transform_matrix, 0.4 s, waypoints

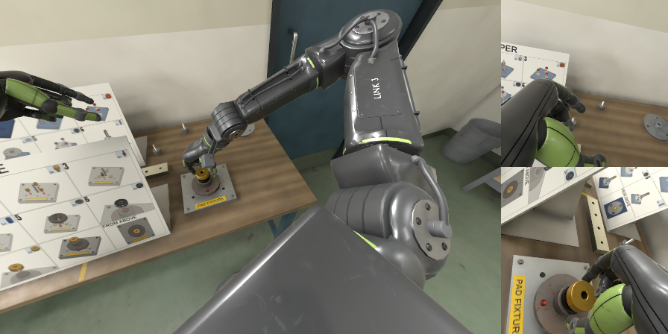R 424 -131 1000, -1 -1 -100, 77 64 -1, 30, tips 15 15 124, 15 78 126, 7 43 73, -10 41 62, -21 39 58. L 523 15 1236, 0 -73 -69, -100 -1 0, 40, tips 15 -9 124, 15 -85 125, 6 -43 74, -10 -40 66, -22 -39 59. Base. Head -39 51. Camera 83 -49 1421, 49 -39 -78, -63 -78 0
right matrix: -0.640 0.768 -0.014 0.424 0.768 0.640 -0.007 -0.131 0.004 -0.015 -1.000 1.000; gripper: 0.030; thumb: 0.015 0.015 0.124; index: 0.015 0.078 0.126; middle: 0.007 0.043 0.073; ring: -0.010 0.041 0.062; little: -0.021 0.039 0.058
left matrix: 0.006 -1.000 0.003 0.523 -0.685 -0.006 -0.728 0.015 0.728 0.002 -0.685 1.236; gripper: 0.040; thumb: 0.015 -0.009 0.124; index: 0.015 -0.085 0.125; middle: 0.006 -0.043 0.074; ring: -0.010 -0.040 0.066; little: -0.022 -0.039 0.059
base: 0.000 0.000 0.000
head: -0.676 0.887

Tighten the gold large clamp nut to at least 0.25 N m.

right matrix: -0.903 0.430 -0.011 0.426 0.430 0.903 -0.004 -0.130 0.008 -0.008 -1.000 1.001; middle: 0.007 0.043 0.074; ring: -0.010 0.041 0.065; little: -0.021 0.039 0.059
left matrix: 0.006 -1.000 0.003 0.523 -0.685 -0.006 -0.728 0.015 0.728 0.003 -0.685 1.236; thumb: 0.015 -0.010 0.124; middle: 0.006 -0.044 0.073; little: -0.021 -0.040 0.059
head: -0.674 0.886
